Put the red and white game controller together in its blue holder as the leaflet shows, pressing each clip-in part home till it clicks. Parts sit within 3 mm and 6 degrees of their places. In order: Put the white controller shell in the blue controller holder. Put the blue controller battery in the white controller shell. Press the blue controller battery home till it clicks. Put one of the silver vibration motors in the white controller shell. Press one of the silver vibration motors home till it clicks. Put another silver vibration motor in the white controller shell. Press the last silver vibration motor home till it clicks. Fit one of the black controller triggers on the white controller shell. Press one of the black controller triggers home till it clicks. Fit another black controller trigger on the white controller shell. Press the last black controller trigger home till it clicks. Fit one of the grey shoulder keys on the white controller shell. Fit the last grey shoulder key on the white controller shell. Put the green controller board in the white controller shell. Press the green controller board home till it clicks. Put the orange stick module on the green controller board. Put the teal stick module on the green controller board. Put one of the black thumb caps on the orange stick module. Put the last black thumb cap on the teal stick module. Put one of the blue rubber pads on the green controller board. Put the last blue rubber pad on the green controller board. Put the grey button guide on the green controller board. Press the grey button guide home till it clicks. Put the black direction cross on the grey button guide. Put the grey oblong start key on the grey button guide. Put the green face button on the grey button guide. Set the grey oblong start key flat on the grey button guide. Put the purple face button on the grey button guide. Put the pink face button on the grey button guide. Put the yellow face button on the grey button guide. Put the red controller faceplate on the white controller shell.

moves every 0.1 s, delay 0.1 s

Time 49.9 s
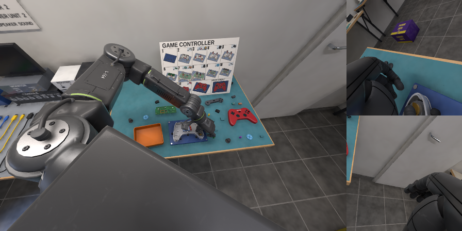C559 R633574243500600500548500588081t513490603i518589604m503589605r489590602l476588586e602563159 L536638305500600500408500539016t515481592i514441592m505463562r492466555l482467550e451563338 E529559

L496486541500509500500t500499499
L496491556500512500500t499499498
L496495566500514500500
L496498566499515499500
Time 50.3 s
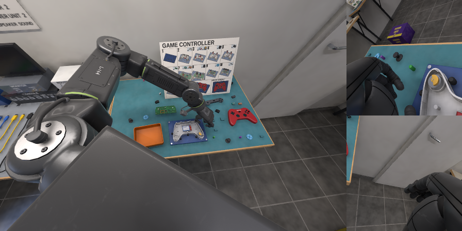C559 R633574243500600500548500588081t513490603i518589604m503589605r489590602l476588586e602563159 L535634322499600501413499550015t514480591i514441592m505463562r492466555l482467550e448561338 E529559

L496500561499514499500
L496503551499512499500
L496505541500510499500
L497507530501507499500
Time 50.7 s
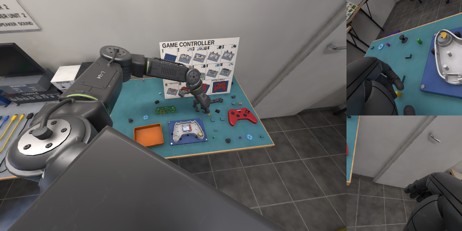C559 R633574243500600500548500588081t513490603i518589604m503589605r489590602l476588586e602563159 L534635340500600499421500562015t514480590i514441592m505463562r492466555l482467550e450567337 E529559

L498508519
L498507510501502500500
hold
hold
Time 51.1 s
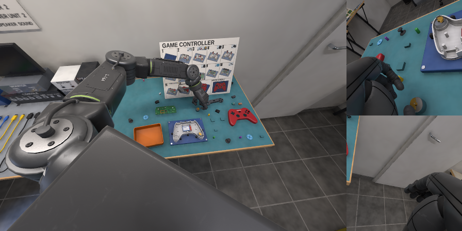C559 R633574243500600500548500588081t513490603i518589604m503589605r489590602l476588586e601563159 L533638345500600500424500565015t514480590i514441592m505463562r492466555l482467550e452569337 E529559

hold
hold
hold
L499500500
hold
L498500500
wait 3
L499500500500497500500t500503500i500497500
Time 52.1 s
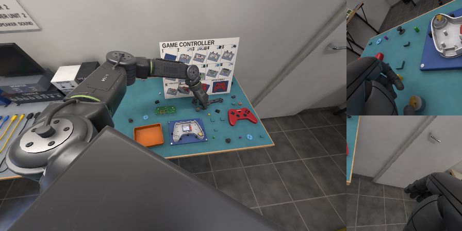C559 R633574243500600500548500588081t513490603i518589604m503589605r489590602l476588586e602563159 L533638345500600500424500565015t514480590i514441592m505463562r492466555l482467550e452569337 E529559

L499502500500494500500e497497500
L499504500500489500500
L500506500500487499500
L499511500500488499500
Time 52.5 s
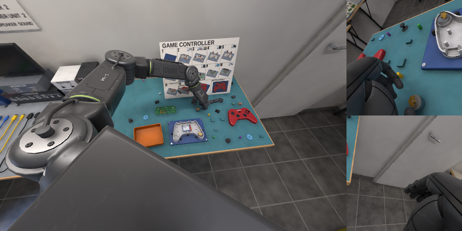C559 R633574243500600500548500588081t513490603i518589604m503589605r489590602l476588586e601563159 L534639345500600500418500557019t514483590i514438592m505463562r492466555l482467550e451569337 E529559

L499515499500492500500
L499515499500496500500
L499512499
hold
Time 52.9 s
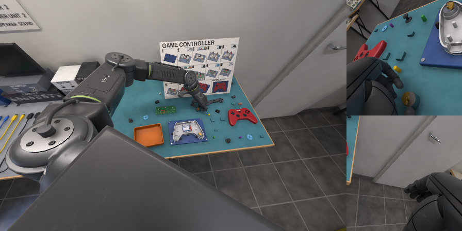C559 R633574243500600500548500588081t513490603i518589604m503589605r489590602l476588586e602563159 L534644345500600500414500551019t514483590i514438592m505463562r492466555l482467550e451571336 E529559

hold
L499500500
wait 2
L499500500500501500500t500497500i500503500
L499500500500502500500t500495500i500505500
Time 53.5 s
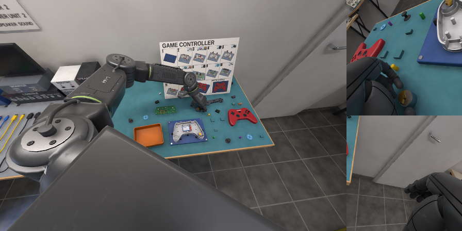C559 R633574243500600500548500588081t513490603i518589604m503589605r489590602l476588586e601563159 L534645345500600500414500551019t514483590i514439592m505463562r492466555l482467550e451572336 E529559

L499500500500503500500i500505500
L499500499500504500500i500505500
Li501505500
L499499499500503500500t501498500i501505500
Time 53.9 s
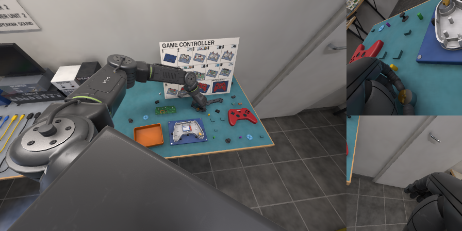C559 R633574243500600500548500588081t513490603i518589604m503589605r489590602l476588586e601563159 L534645345500600500416500554011t514478590i514445592m505463562r492466555l482467550e452572336 E529559

Lt501498500i501505500
Lt500501500i500501500
Lt500498499i500503498m500500498r500500499l500500499
Lm500500497r500500497l500500498
L499500500t500496498i500504498
